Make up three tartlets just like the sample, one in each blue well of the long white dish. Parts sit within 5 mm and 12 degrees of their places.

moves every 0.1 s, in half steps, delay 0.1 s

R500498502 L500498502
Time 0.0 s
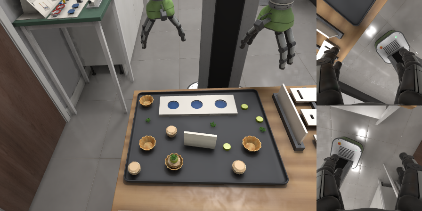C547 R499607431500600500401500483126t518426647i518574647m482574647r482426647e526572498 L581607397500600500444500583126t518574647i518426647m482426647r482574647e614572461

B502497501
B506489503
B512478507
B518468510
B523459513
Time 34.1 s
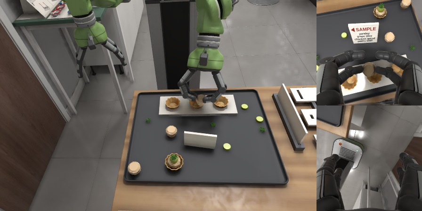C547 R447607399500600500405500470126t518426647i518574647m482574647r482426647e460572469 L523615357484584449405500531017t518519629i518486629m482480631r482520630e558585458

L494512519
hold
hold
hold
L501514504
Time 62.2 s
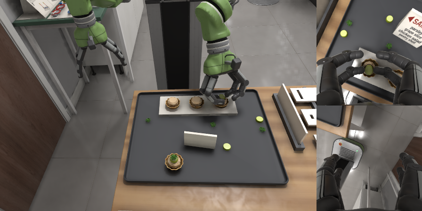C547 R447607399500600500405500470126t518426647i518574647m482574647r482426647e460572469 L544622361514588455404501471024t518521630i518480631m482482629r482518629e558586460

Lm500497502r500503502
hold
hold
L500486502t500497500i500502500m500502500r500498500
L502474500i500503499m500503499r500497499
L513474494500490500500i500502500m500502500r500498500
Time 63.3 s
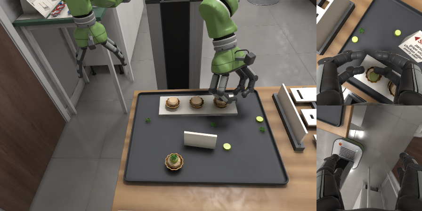C547 R447607399500600500405500470126t518426647i518574647m482574647r482426647e460572469 L551617357522588458412500453017t518517630i518484629m482483629r482517629e557584454

L546506478498464498500r500501501
L544508478498464498500
L544512480500464498500
L542514480500466498500
L540516481498468498500
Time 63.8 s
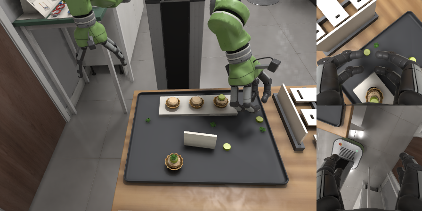C547 R447607399500600500405500470126t518426647i518574647m482574647r482426647e460572470 L564620350537587468435500424020t518518631i518482630m482482630r482518631e556584442

L534520483498472498500
L527522488500478498500
L517518494500486500500
L508510499498494500500
hold
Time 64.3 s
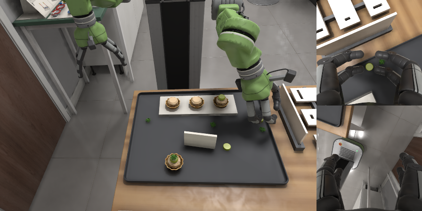C547 R447607399500600500405500470126t518426647i518574647m482574647r482426647e460572470 L572625347543587476451501413020t518518631i518482630m482482630r482518631e556584437

hold
hold
L498510500
L500520500
L500520500
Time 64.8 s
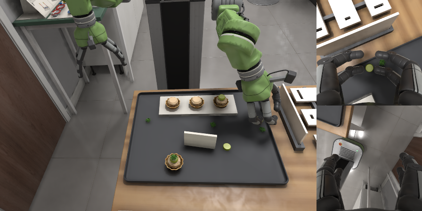C547 R447607399500600500405500470126t518426647i518574647m482574647r482426647e460572470 L572627347543587476451500413020t518518631i518482630m482482630r482518631e556584437

L500514502
Le498492498
hold
L500498502
hold
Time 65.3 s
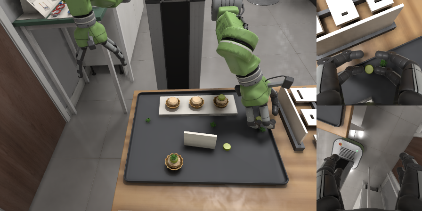C547 R447607399500600500405500470126t518426647i518574647m482574647r482426647e460572470 L572629347543587476451500413020t518518631i518482630m482482630r482518631e556584437

Lt500497500i500503500m500502500r500497500
Lt500494500i500505500m500504500r500495500
Lt500495500m500505500r500495500
Lt500501500i500501500m500501500r500499500
Lt500500498i500503498m500503498r500497498
Lt500498498i500504497m500505497r500495497
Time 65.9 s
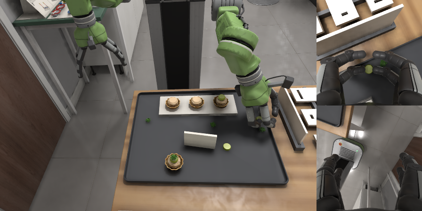C547 R447607399500600500405500470126t518426647i518574647m482574647r482426647e460572470 L572629346543587476451500413013t518515630i518486630m482484630r482515631e556584437

Lm500505498
Li500503499
hold
hold
L500496502
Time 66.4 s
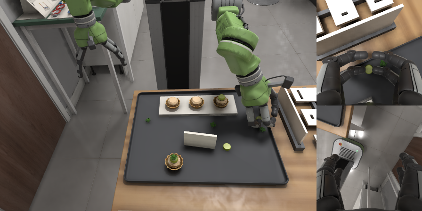C547 R447607399500600500405500470126t518426647i518574647m482574647r482426647e460572470 L572629346543587476451500413005t518512629i518490628m482485630r482514630e556585437

L500486502r500495498
L498476502
L483464508500510500500
L465458513500522500500
L450460519502530500500
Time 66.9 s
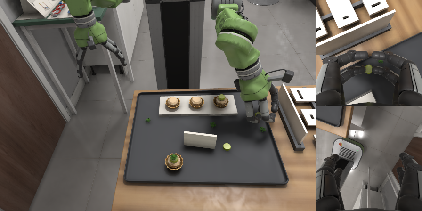C547 R447607399500600500405500470126t518426647i518574647m482574647r482426647e460572470 L568623347541587472445500417005t518512629i518490628m482485630r482514630e555583440

L442468522502536500500
L436476522500538502500
L436482522500538502500
L436486522502540502500
L436488522502540500500
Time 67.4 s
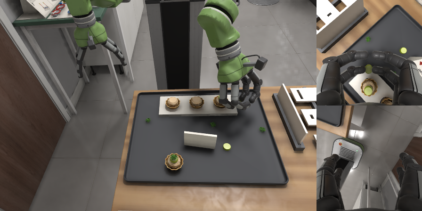C547 R447607399500600500405500470126t518426647i518574647m482574647r482426647e460572469 L551617353529587461420500441005t518512629i518490628m482485630r482514630e555583448

L436492522500538500500
L434494523500538502500t500501502i500497503m500502501r500499501
L435496525502540502500m500503501
L435500525502540502500
L440504522500536502500
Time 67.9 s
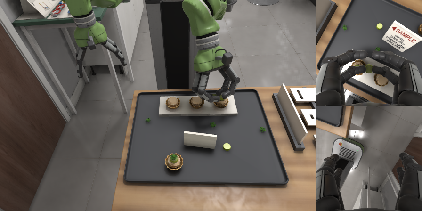C547 R447607399500600500405500470126t518426647i518574647m482574647r482426647e460572469 L533615358514588454404501473008t518513631i518488631m482486632r482514632e555583454

L448508521500532502500m500503499r500498499
L462510515500524500500
L473510512500516500500m500503498r500497499
Lr500497498
L497502504500502502500
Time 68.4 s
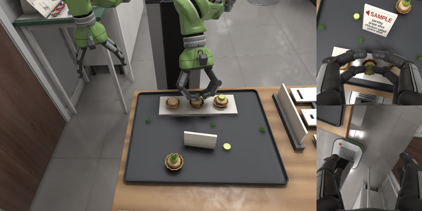C547 R447607399500600500405500470126t518426647i518574647m482574647r482426647e460572469 L524618362505588452400501491009t518513631i518488631m482486632r482514632e555584457

L500500502m500503498r500496498
Lr500496498
L502500502m500504497
L501506504r500495497
L499512504
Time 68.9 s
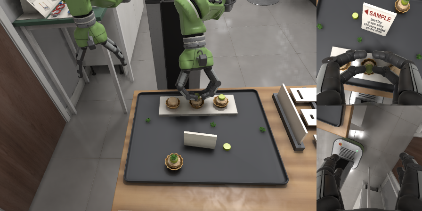C547 R447607399500600500405500470126t518426647i518574647m482574647r482426647e460572469 L524618362504588452400500491009t518513631i518488631m482486631r482514631e556585457

L499512504
L500508502m500505497r500495497
L502504502
Lr500494497
hold
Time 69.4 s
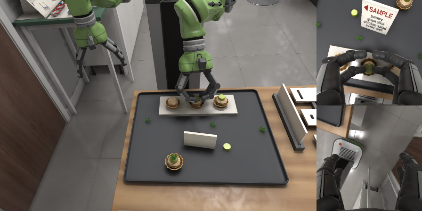C547 R447607399500600500405500470126t518426647i518574647m482574647r482426647e460572469 L524621362504588452400500491009t518513631i518488631m482486631r482514631e556585458

hold
Lt500506500i500494500m500499498r500500497
Lt500508500i500491500m500495498r500504497
Lm500494498r500506498
Lm500494500r500506500
Lm500496502r500504502
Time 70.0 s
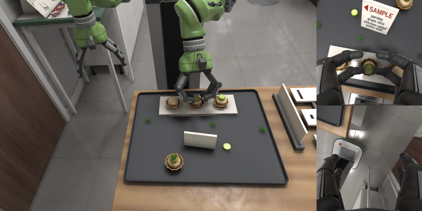C547 R447607399500600500405500470126t518426647i518574647m482574647r482426647e460572469 L524621362504588452400500491025t518520631i518479631m482481629r482518628e556585458

hold
hold
Lr500501501
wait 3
L500486502
L500472500500498500500
L506460487500490500500
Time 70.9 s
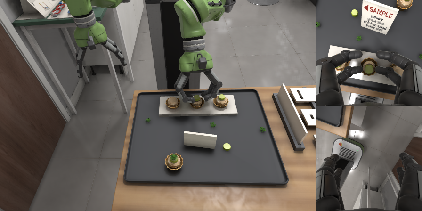C547 R447607399500600500405500470126t518426647i518574647m482574647r482426647e460572469 L523619362504588452400500491026t518521631i518479631m482479631r482521631e556585457

L514456472500480500500
L523454459500472500500
L526454452502466500500
L528456450500464500500
L528460450500464500500
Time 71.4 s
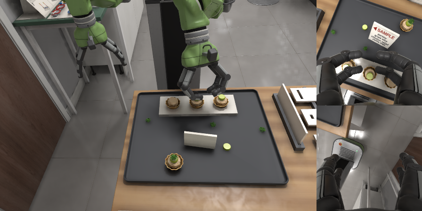C547 R447607399500600500405500470126t518426647i518574647m482574647r482426647e460572469 L528608352514588455405500469026t518521631i518479631m482479631r482521631e550579444

L528468450500464500500
L526474450500464500500
L526484452500464500500
L526492450500464500500
Re500502498 L528506450498464500500e487474443
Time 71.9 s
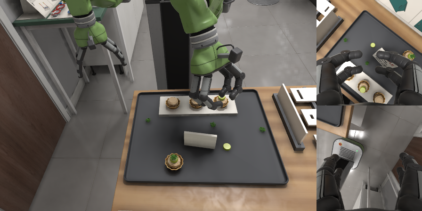C547 R447607399500600500405500470126t518426647i518574647m482574647r482426647e460572470 L535602340527588462418500443026t518521631i518479631m482479631r482521631e546573431

L526524452498464500500
L525550456498468500500
L521570463500472500500
L515582474498480500500
L510582485498488500500
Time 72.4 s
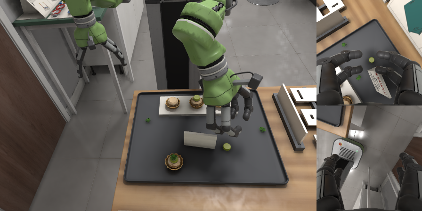C547 R447607399500600500405500470126t518426647i518574647m482574647r482426647e460573470 L542613327538589474442501419026t518521631i518479631m482479631r482521631e543570415

L505566493498494500500
L502542498
L500522502498500500500
hold
hold
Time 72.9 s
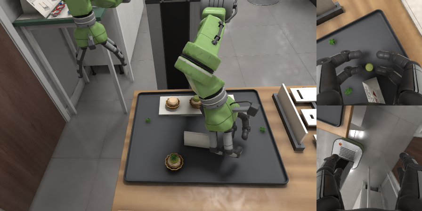C547 R447607399500600500405500470126t518426647i518574647m482574647r482426647e460573470 L543626325540588475446501416026t518521631i518479631m482479631r482521631e543573414

hold
L502514500
L502528500
L502526500
L500518502
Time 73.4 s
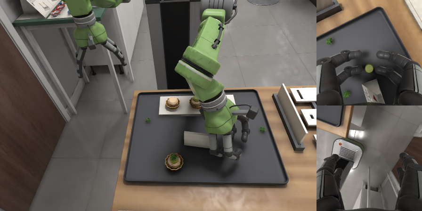C547 R447607399500600500405500470126t518426647i518574647m482574647r482426647e460573470 L543629325540588475445500416026t518521631i518479631m482479631r482521631e543574414

hold
L501502504
hold
hold
Lt500495500i500505500m500505500r500495500
hold
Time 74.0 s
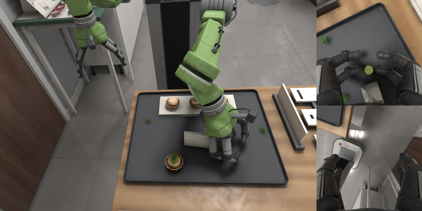C547 R447607399500600500405500470126t518426647i518574647m482574647r482426647e460573470 L543631325539588474445500416025t518521631i518479631m482479630r482521630e543574414

Li500505500
Lt500497500i500504500m500505500r500495500
Lt500502500i500501500m500501500r500499500
Lt500500499i500503498m500503499r500497499
Lt500500498i500504497m500504497r500496497
Lt500497499i500505498m500506498r500494498
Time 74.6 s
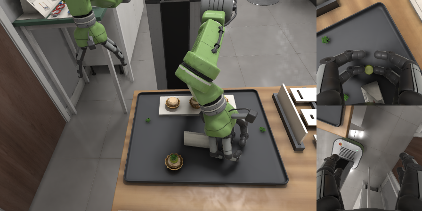C547 R447607399500600500405500470126t518426647i518574647m482574647r482426647e460573470 L543631325539588474445500416015t518517630i518485631m482484630r482516630e543574414

Lt500498499i500504499
hold
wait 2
L500494502
L500484502
L500462502
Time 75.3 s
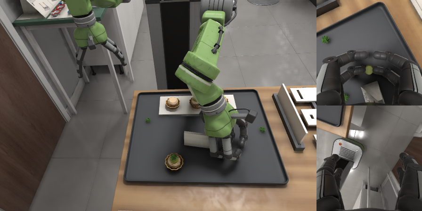C547 R447607399500600500405500470126t518426647i518574647m482574647r482426647e460573470 L543631325539588475445500416007t518514629i518490628m482486630r482515630e543574414

L497438506500504500500
L488416514500510500500
L479402525500516500500
L468408536500524500500
L458426546500532498500
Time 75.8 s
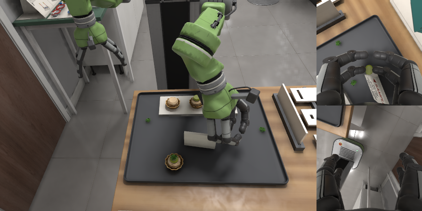C547 R447607399500600500405500470126t518426647i518574647m482574647r482426647e460573470 L540611328537588470438499422007t518514629i518490628m482486630r482514630e543570419

L450452551500536498500
L448474553500538498500
L449494555502540500500
L449508555502540500500
L447518555500540500500
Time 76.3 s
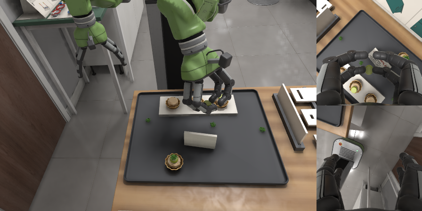C547 R447607399500600500405500470126t518426647i518574647m482574647r482426647e460573469 L526603341525588459415500447007t518514629i518490628m482486630r482514630e544574434

L447526555500538500500
L449532555500538500500
L449538557500538500500
L453542555500536500500
L456542548500534500500
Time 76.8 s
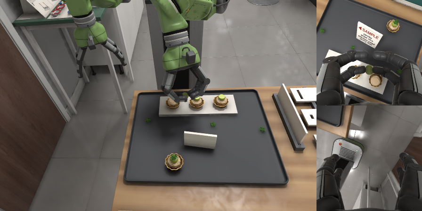C547 R447607399500600500405500470126t518426647i518574647m482574647r482426647e460573469 L513610354512587453403500477007t518514629i518490628m482486630r482514630e546579445

L465538539500528500500
L475528527500520502500
L488518516500510502500
L495508507
hold
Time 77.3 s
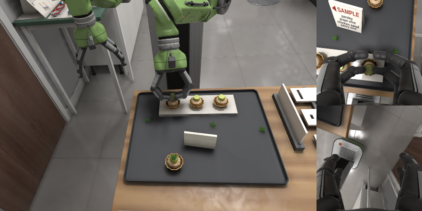C547 R447607399500600500405500470126t518426647i518574647m482574647r482426647e460573469 L505619363501587451400500498007t518514629i518490628m482486630r482514630e550584452

hold
hold
L503506504
L503512504
L500514502
L500508502
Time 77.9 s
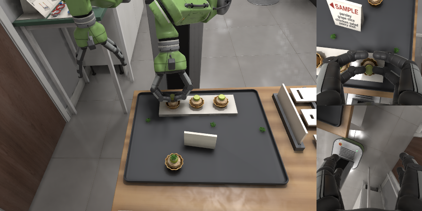C547 R447607399500600500405500470126t518426647i518574647m482574647r482426647e460573469 L505621363501587451400500498007t518514629i518490628m482486630r482514630e550584452

L500504502
hold
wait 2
Li500499500m500503498r500497498
Lt500503501i500495501m500499499r500501499
Lt500506501i500490502m500495500r500505500
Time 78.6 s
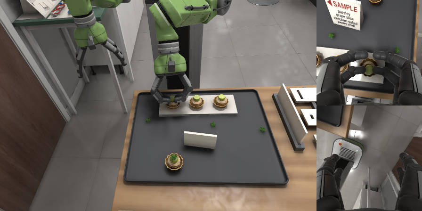C547 R447607399500600500405500470126t518426647i518574647m482574647r482426647e460573469 L504622363501587452400500498008t518514629i518490628m482486630r482514630e550585453

Lt500507502i500490502m500494501r500506501
Lm500494501r500506501
Lm500497501r500503501
hold
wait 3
L502486502
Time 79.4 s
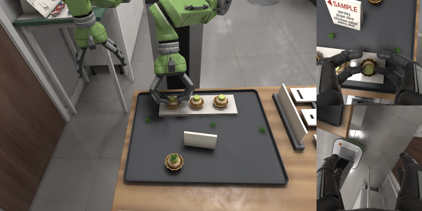C547 R447607399500600500405500470126t518426647i518574647m482574647r482426647e460573469 L504622363501587452400500498026t518522631i518480630m482479631r482521631e550585453

L504472501
L520472495500490500500
L537480487500480500500
L552486479498470500500
L561492476498466498500
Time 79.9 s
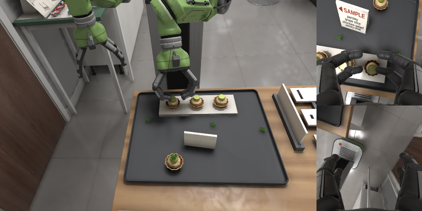C547 R447607399500600500405500470126t518426647i518574647m482574647r482426647e460573469 L510617361505587452401500488026t518522631i518479630m482479631r482521631e550583451

L564496478500464498500
L564498478500462500500
L563498476498462500500
L566500477500464498500
L564500478500464498500
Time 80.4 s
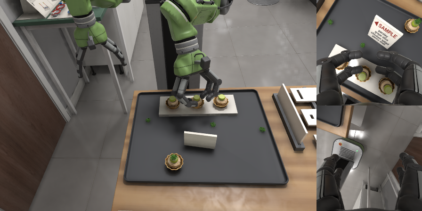C547 R447607399500600500405500470126t518426647i518574647m482574647r482426647e460573469 L527616354521587456410499456026t518521631i518479630m482479631r482521631e550582446

L564502478500464498500
L564502478498464498500
L564504480498462498500
L562506480500462498500
L562506480500464498500
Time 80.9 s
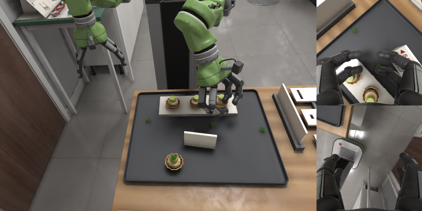C547 R447607399500600500405500470126t518426647i518574647m482574647r482426647e460573469 L544617348536587465430500429026t518521631i518479630m482479631r482521631e550581439

L562506480500464500500
L564510480498464500500
L562510478498464498500
L560514480500464498500
L556516483500466498500
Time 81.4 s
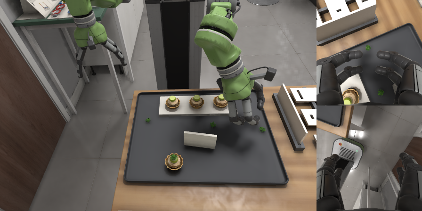C547 R447607399500600500405500470126t518426647i518574647m482574647r482426647e460573469 L559620343545586477454500411026t518521631i518479630m482479631r482521631e551579431

L551518485498470498500
L535516489498478500500
L523514493500486500500
L510508499
L504502501
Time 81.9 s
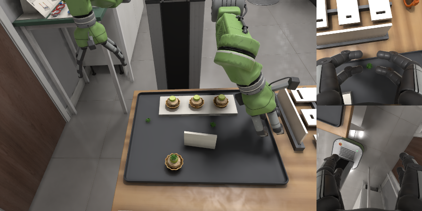C547 R447607399500600500405500470126t518426647i518574647m482574647r482426647e460573470 L571625339550586489478501403026t518521631i518479630m482479631r482521631e553578422

hold
hold
L500514502
L500530500
L502530500
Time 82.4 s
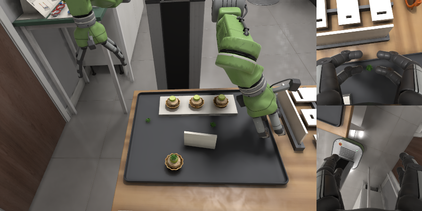C547 R447607399500600500405500470126t518426647i518574647m482574647r482426647e460573470 L571627339550586489477501403026t518521631i518479630m482479631r482521631e553579422

L500520502
L500508502
hold
hold
hold
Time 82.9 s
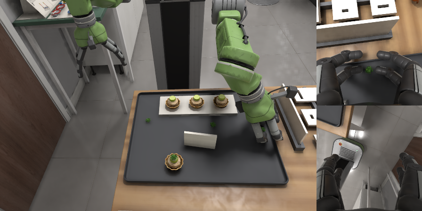C547 R447607399500600500405500470126t518426647i518574647m482574647r482426647e460573470 L571630339550586489477500403026t518521631i518479630m482479630r482521630e553579422

Lt500495499i500503500m500503500r500497500
Lt500493499i500505500m500505500r500495500
Lt500494500
Li500505500m500505500r500495500
Lt500498500i500504500m500505500r500495500
Lt500503500i500501500m500501500r500499500
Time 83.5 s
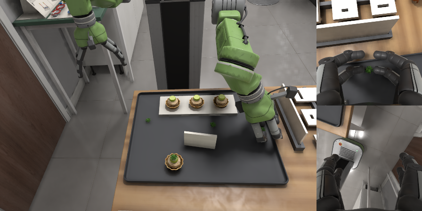C547 R447607399500600500405500470126t518426647i518574647m482574647r482426647e460573469 L571630339550586489477500403013t518515631i518485630m482483630r482517630e553579422

Lt500501499i500502499m500503499r500497499
Lt500500499i500503498m500504498r500496498
Lt500497499i500505498m500506498r500494498
Lt500497499r500494498
Li500502499
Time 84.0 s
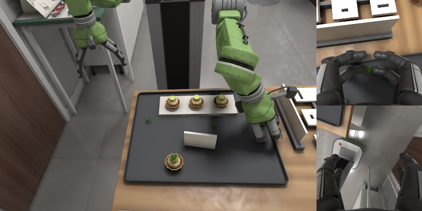C547 R447607399500600500405500470126t518426647i518574647m482574647r482426647e460573469 L571631339550586489477500403008t518514629i518489629m482485630r482515630e553579422

Lm500505498
L501500504
L501490504
L499476504500502500500
L493462509500510500500
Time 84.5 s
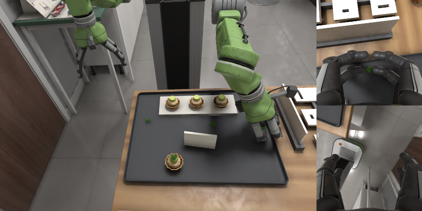C547 R447607399500600500405500470126t518426647i518574647m482574647r482426647e460573470 L571629339549586489477500403006t518513629i518491628m482485630r482515630e553579422

L484456516500518500500
L477460523500528500500
L471466526500534500500
L469474528500536500500
L469480528500536500500
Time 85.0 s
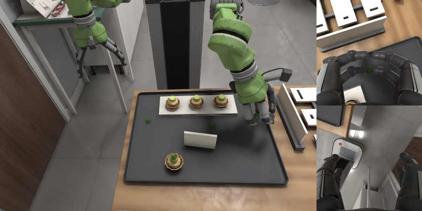C547 R447607399500600500405500470126t518426647i518574647m482574647r482426647e460573470 L565619344545586476453500412006t518513629i518491628m482485630r482515630e553580433

L469484528502536502500
L467486528502536502500
L469488528500536500500
L467492528500536500500
L467494528502536502500
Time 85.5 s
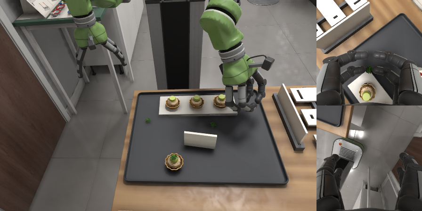C547 R447607399500600500405500470126t518426647i518574647m482574647r482426647e460573469 L556616351534586463426500432006t518513629i518491628m482485630r482515630e554582446

L467494528502536502500
L468496530500536500500
L468498530500536500500
L469502528500534502500
L473506524502530502500
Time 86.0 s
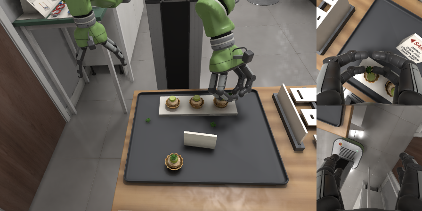C547 R447607399500600500405500470126t518426647i518574647m482574647r482426647e460573469 L547615358520587455408500460006t518513629i518491628m482485630r482515630e557584456

L480508519502522500500
L488508514500514500500
hold
hold
L500498502
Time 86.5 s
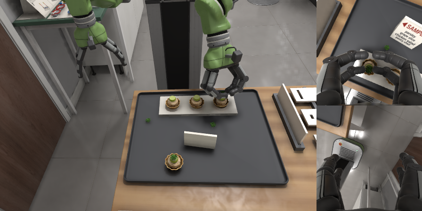C547 R447607399500600500405500470126t518426647i518574647m482574647r482426647e460573469 L544617361515587453404500471006t518513629i518491628m482485630r482515630e558585460

hold
L500500502
L500508502
L502514502
L503514504
L501508504
L500504502
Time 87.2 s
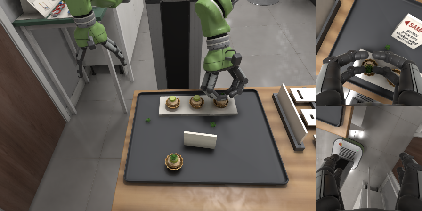C547 R447607399500600500405500470126t518426647i518574647m482574647r482426647e460573469 L544620361515587453404500470006t518513629i518491628m482485630r482515630e558585461

hold
hold
L500498502
hold
Lt500502501i500497501m500502499r500498499
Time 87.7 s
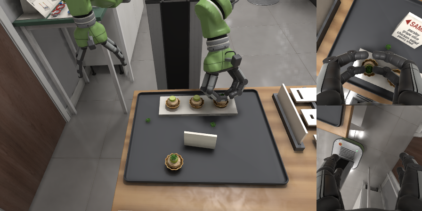C547 R447607399500600500405500470126t518426647i518574647m482574647r482426647e460573469 L544620361515587453404500470006t518513629i518491628m482485630r482515630e558585460

Lt500506501i500492502m500498500r500502500
Lt500508501i500489502m500495500r500505500
Lt500506501i500491502m500494500r500506500
hold
Lm500498500r500502500
